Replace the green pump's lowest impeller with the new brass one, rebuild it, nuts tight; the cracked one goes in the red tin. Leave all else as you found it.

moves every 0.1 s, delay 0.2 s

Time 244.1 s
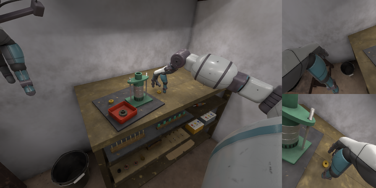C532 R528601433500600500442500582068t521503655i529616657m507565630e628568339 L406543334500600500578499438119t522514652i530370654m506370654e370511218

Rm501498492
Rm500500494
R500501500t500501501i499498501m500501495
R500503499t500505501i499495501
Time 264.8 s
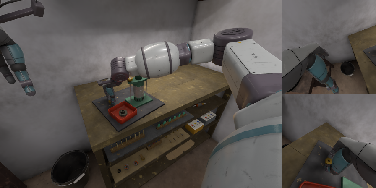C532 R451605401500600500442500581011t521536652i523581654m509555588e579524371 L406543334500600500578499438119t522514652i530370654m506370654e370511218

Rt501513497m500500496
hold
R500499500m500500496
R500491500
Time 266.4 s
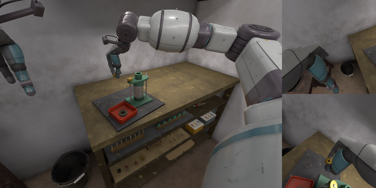C532 R464562405500600500442500581011t522536653i523581654m509556579e594522365 L406543334501600500578499438119t522514652i530370654m506370654e370511218

R552490513
R551491513
R548493512
R539500510
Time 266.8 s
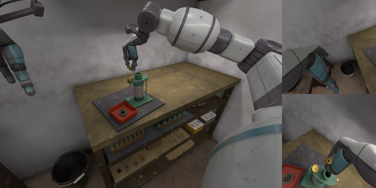C532 R486555410499600500442499581011t522536653i523581654m509556579e608535359 L406543334501600500578499438119t522514652i530370654m506370654e370511218

R529510508
R516517505
R507519502
R501513500
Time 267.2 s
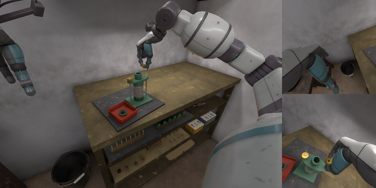C532 R503556414499600500442500581011t522536653i523581654m509556579e616549353 L406543334500600500578499438119t522514652i530370654m506370654e370511218

R500505500
hold
hold
R500500500
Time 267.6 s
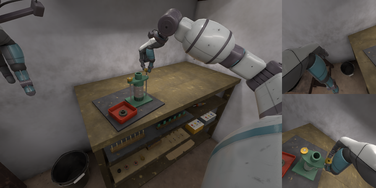C532 R504560414500600500442500581011t522536653i523581654m509556579e617550352 L406543334500600500578499438119t522514652i530370654m506370654e370511218

R500501499
R500502499
R500503501
R500504502
R500505501
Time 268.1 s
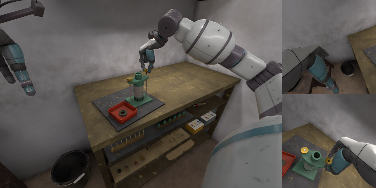C532 R504561414500600500442500581011t522536653i523581654m509556579e617551352 L406543334500600500578499438119t522514652i530370654m506370654e370511218

R500505500
R500505500
R500505500
R500505500
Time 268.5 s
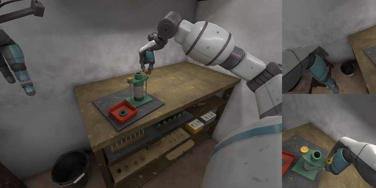C532 R504563414500600500442500581011t522536653i523581654m509556579e618551351 L406543334500600500578499438119t522514652i530370654m506370654e370511218

R500505500
R500505499
R500504499
R500502500
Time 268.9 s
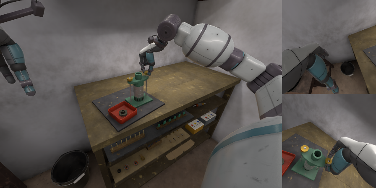C532 R504565414500600500442500581011t522537653i523581654m509556579e618552351 L406543334500600500578499438119t522514652i530370654m506370654e370511218

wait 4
Rt501506498i501493498
Rt500501500i500499500
Rt500499500i500501500
hold
Rt500499500i500501500
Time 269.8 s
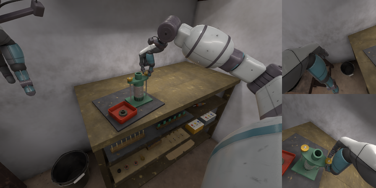C532 R504566414500600500442500581014t521535653i523583655m509556579e618553351 L406543334500600500578499438119t522514652i530370654m506370654e370511218

Ri500501500
Rt500495500i499505500m500500501
Rt500492500i499508500m500499506
Ri499506500m500498509
Ri499502500m500498509
Rm500500507
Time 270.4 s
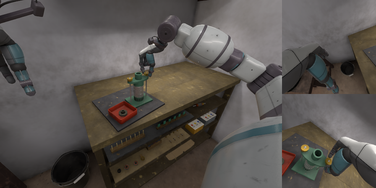C532 R504566414500600500442500581022t521529653i522589655m509555582e618553351 L406543334500600500578499438119t522514652i530370654m506370654e370511218

Ri500499500m500501505
Rm500500503
Rm499500502
R499501494
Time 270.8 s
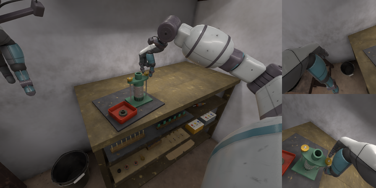C532 R504566414500600500442500581025t521527653i522589655m509554591e618553351 L406543334500600500578499438119t522514652i530370654m506370654e370511218

R497501484m500500501
R504500488e506505495
R520499505
R520501522
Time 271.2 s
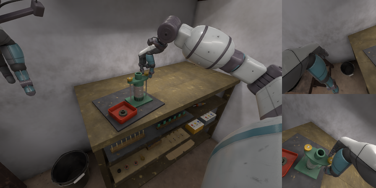C532 R504566411500600500442500581025t521527653i522590655m509554592e619553350 L406543334500600500578499438119t522514652i530370654m506370654e370511218

R503501530i500493499
R481500519
R468500496i500499500
R476500478i500501500
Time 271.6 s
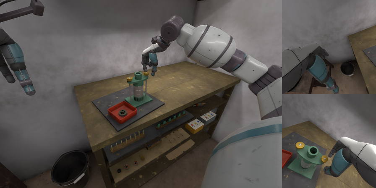C532 R505566419500600499442500581025t521526653i522589654m509554593e617551351 L406543334500600500578500438119t522514652i530370654m506370654e370510218

R499499470
R521500482t502504500
R533501505
R523501523
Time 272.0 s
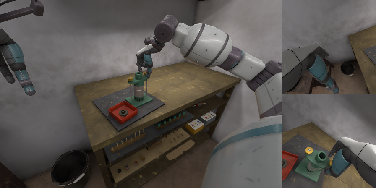C532 R502566411500600500442500581026t521526653i522590655m509554593e618550352 L406543334501600500578499438119t522514652i530370654m506370654e371510218

R502501529i500493500
R480500518i500497500
R467500496i500499500
R477500478t500499500
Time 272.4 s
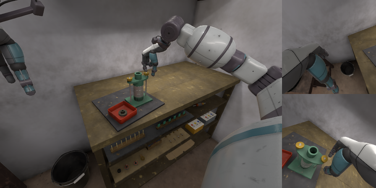C532 R506566419500600499442500581025t522527653i522590655m509554593e618552351 L406543334500600500578500438119t522514652i530370654m506370654e370510218

R499499471t504506500
R520500482e514520487
R532500504t500501500
R523501522
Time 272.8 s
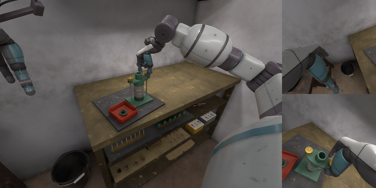C532 R502566411500600500442500581025t521526653i522589655m509554593e618551352 L406543334501600500578499438119t522514652i530370654m506370654e371510218

R502501529
R480500518i500497500
R467500497i500499500
R476500478
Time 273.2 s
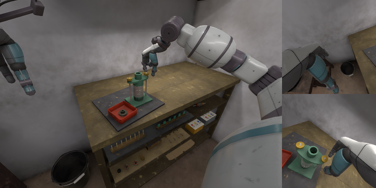C532 R506566419500600499442500581025t521527653i522590655m509554593e618551351 L406543334500600500578500438119t522514652i530370654m506370654e370510218

R499499470
R521500482t502505500
R533501505t501501500
R523500522
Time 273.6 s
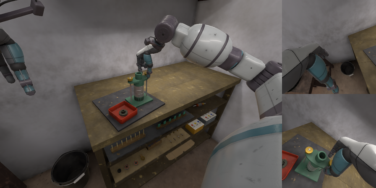C532 R504566410500600500442500581025t521526653i522589655m509554593e619553350 L406543334501600500578499438119t522514652i530370654m506370654e371510218

R501501529
R480500518
R468500496
R477500478
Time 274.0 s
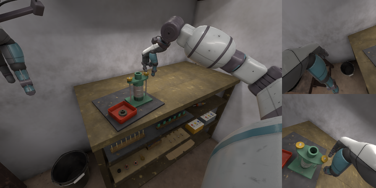C532 R507566419500600500442500581025t521526653i522590655m509554593e619554349 L406543334500600500578500438119t522514652i530370654m506370654e370510218

R498499471
R520500482t501504500e514520487
R533500504t500501500
R524501522
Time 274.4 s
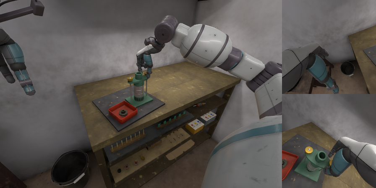C532 R504566410500600501442500581025t522526653i522590655m509554593e619553350 L406543334501600500578499438119t522514652i530370654m506370654e371510218

R502501529
R479500519
R467500497
R476500478
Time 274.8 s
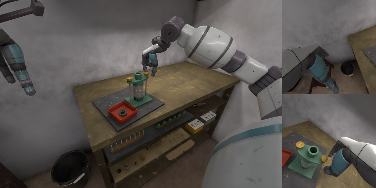C532 R507566419500600500442500581025t521526653i522590655m509554593e619554349 L406543334500600500578500438119t522514652i530370654m506370654e370511218

R499499470
R521500482t502505499
R533500504t501501500
R523501522
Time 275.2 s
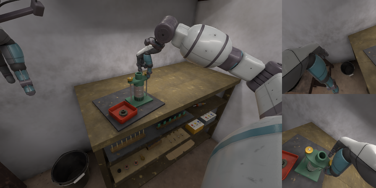C532 R504566411500600501442500581025t521526653i522590655m509554593e619554350 L406543334501600500578499438119t522514652i530370654m506370654e371511218

R501501529i500493499
R480500518
R467499496
R477500478
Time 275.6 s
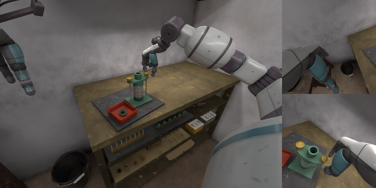C532 R506566419500600499442500581025t522526653i522589654m509554593e618552351 L406543334500600500578500438119t522514652i530370654m506370654e370510218

R499499471t503506499
R520501482e514521487
R532500504t500501500
R523500522
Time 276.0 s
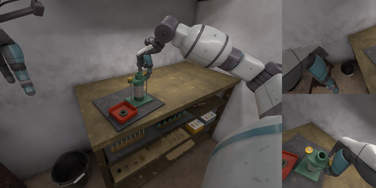C532 R504566410500600501442500581025t522527653i522589654m509554593e619553350 L406543334501600500578499438119t522514652i530370654m506370654e371510218

R502501529
R480500518
R467500497
R477499485
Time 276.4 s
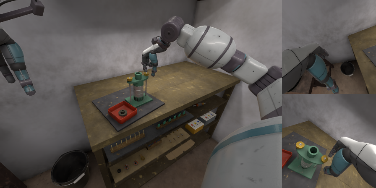C532 R506566419500600499442500581025t521526653i522590654m509554593e618552351 L406543334500600500578500438119t522514652i530370654m506370654e370510218

R501499488
R515500496t502506499
R512501500
Rt500501500
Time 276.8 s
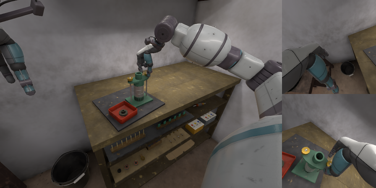C532 R503566415500600500442500581026t521526654i522589654m509554593e617550352 L406543334501600500578499438119t522514652i530370654m506370654e371510218

Rt500499500
hold
hold
R498500489
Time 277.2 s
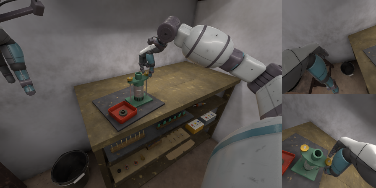C532 R504566415500600500442500581025t522527653i522589654m509554593e618552351 L406543334500600500578499438119t522514652i530370654m506370654e371510218

R499501481
R512500494
R523500514
R514501526
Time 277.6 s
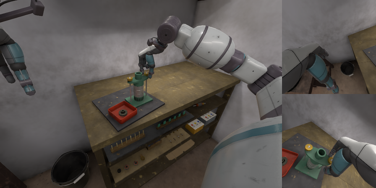C532 R504566410500600500442500581026t522526653i522591655m509554593e619553350 L406543334500600500578499438119t522514652i530370654m506370654e371510218

R493500524i500495500
R474499506i500499500
R469500485
R486500474
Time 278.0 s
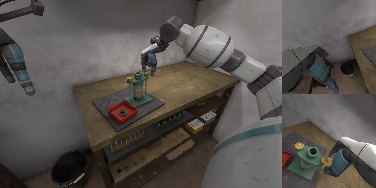C532 R504566418500600499442501581026t521526653i522589655m509554593e617551351 L406543334500600500578500438119t522514652i530370654m506370654e370510218

R508500476t502505500e510513491
R527500495t500502500
R532500515
R515501526
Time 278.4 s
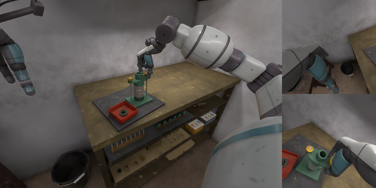C532 R503566410500600500442500581025t522526653i522589654m509554593e618552351 L406543334501600500578499438119t522514652i530370654m506370654e371511218

R492501524
R473500506
R469499485
R486499474t501501500
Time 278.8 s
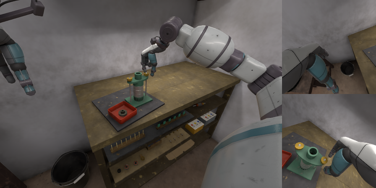C532 R506567419500600499442500581025t521527653i522590655m509554593e619553350 L406543334500600500578500438119t522514652i530370654m506370654e370510218

R508499476t503505500
R527500495t501501500
R531501515
R514501526i500497500
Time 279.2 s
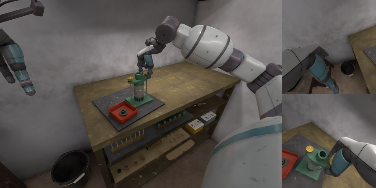C532 R503566410500600500442500581025t521527653i522590655m509554593e618552351 L406543334501600500578499438119t522514652i530370654m506370654e371510218

R492500524i500496500
R474499505i500499500
R470500485
R486500474
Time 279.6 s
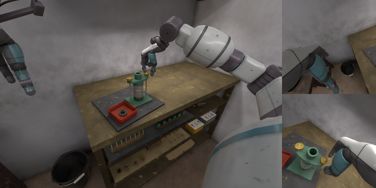C532 R506566419500600499442500581025t522527653i522589655m509554593e618554350 L406543334500600500578500438119t522514652i530370654m506370654e370510218

R508500476e510513491
R527500495
R531500515
R514501526
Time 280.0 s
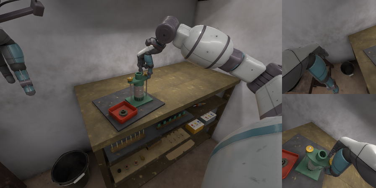C532 R505566411500600501442500581027t521526653i522592655m509554593e620554350 L406543334501600500578499438119t522514652i530370654m506370654e371511218

R492501524
R474500506
R470500487
R488500484
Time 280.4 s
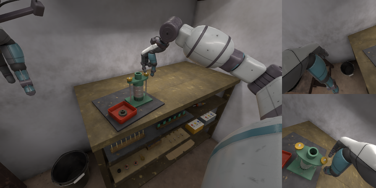C532 R504566419500600499442501581026t520525653i522590655m509554593e617551351 L406543334500600500578499438119t522514652i530370654m506370654e370510218

R509499493t502505500
R515500500
hold
hold
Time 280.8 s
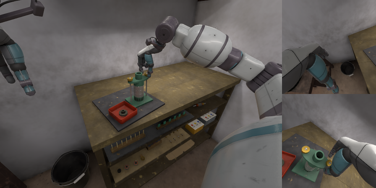C532 R503566415500600500442500581025t521526653i522590655m509554593e618551352 L406543334501600500578499438119t522514652i530370654m506370654e371511218

hold
hold
hold
R501492500
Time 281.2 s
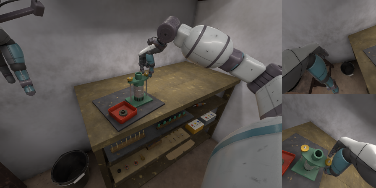C532 R504566415500600500442500581025t521527654i522590655m509554593e618552351 L406543334500600500578499438119t522514652i530370654m506370654e371511218

R499482500
R496475497
R491475494
R483483488
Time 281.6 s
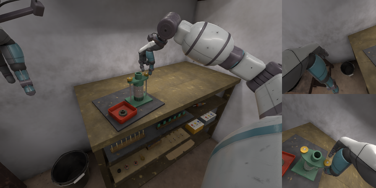C532 R504562415500600500442500581025t521527654i522590655m509554593e617551351 L406543334500600500578499438119t522514652i530370654m506370654e370511218

R475491483
R468499477
R464502473
R467504475
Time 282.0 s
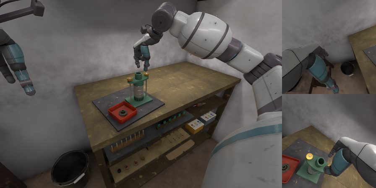C532 R496555409500600500442500581025t521527654i522590655m509554593e614544355 L406543334500600500578499438119t522514652i530370654m506370654e370510218

R473505480
R482510487
R491512493
R497509498
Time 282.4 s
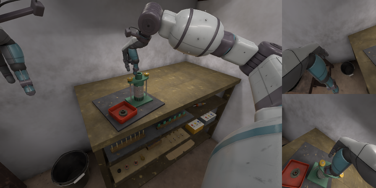C532 R482558399500600500442500581025t521527654i522590655m509554593e607534359 L406543334500600500578499438119t522514652i530370654m506370654e371510218

hold
hold
hold
hold
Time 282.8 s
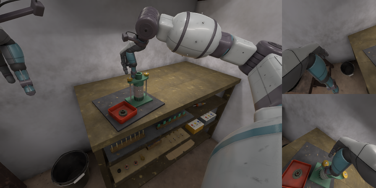C532 R481560398500600500442500581025t521527654i522590655m509554593e607534359 L406543334500600500578499438119t522514652i530370654m506370654e370510218

R500506500
R500512500
R500516500
R500514500
R500509500
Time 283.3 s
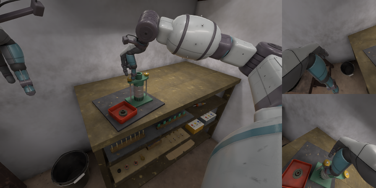C532 R481564398500600500442500581025t521527654i522590655m509554593e608536359 L406543334500600500578499438119t522514652i530370654m506370654e370511218

hold
hold
hold
R499500489
R499500482
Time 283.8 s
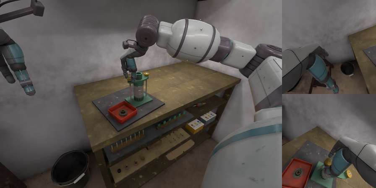C532 R481566398500600500442500581025t521527654i522590655m509554593e608536358 L406543334500600500578499438119t522514652i530370654m506370654e370510218

R512500495
R524500515
R514501526
R493500524i500496500
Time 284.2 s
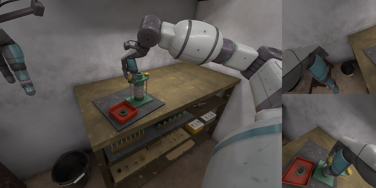C532 R484566396500600500442500581027t521527654i522594655m509554593e610538358 L406543334501600500578499438119t522514652i530370654m506370654e371510218

R474499505i500499500
R469499485
R486499474t501500500
R508500477t502504499
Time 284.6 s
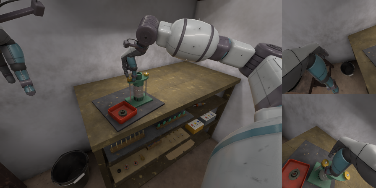C532 R480566401500600499442501581028t519523654i522589655m509554593e608536358 L406543334500600500578499438119t522514652i530370654m506370654e370510218

R527501495
R531500515
R515501526
R492500524
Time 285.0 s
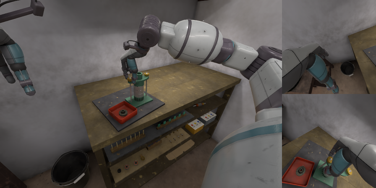C532 R484566396500600501442499581027t521527653i522594655m509554593e609538358 L406543334501600500578499438119t522514652i530370654m506370654e370511218

R473500505
R469500485
R486500474
R508500476
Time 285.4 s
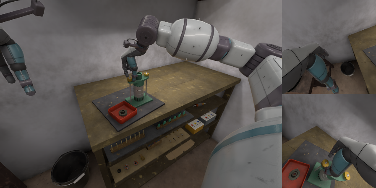C532 R480566401500600499442501581029t519523653i522590655m509554593e608536358 L406543334500600500578499438119t522514652i530370654m506370654e371510218

R527500495
R531500515
R514501526
R492500524
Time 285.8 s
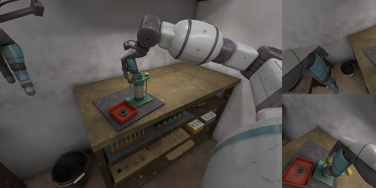C532 R485566397500600500442500581027t521526653i522593655m509554593e611541357 L406543334500600500578499438119t522514652i530370654m506370654e370511218

R473499505
R469500485e481475511
R486500474
R509500476
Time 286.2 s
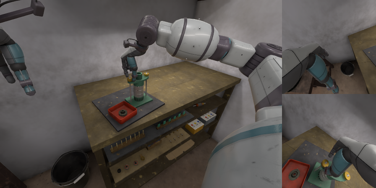C532 R480566401500600500442501581029t518523653i522590655m509554593e608535358 L406543334500600500578499438119t522514652i530370654m506370654e371510218

R527499495
R530500513
R510502515
R487501507i500495499
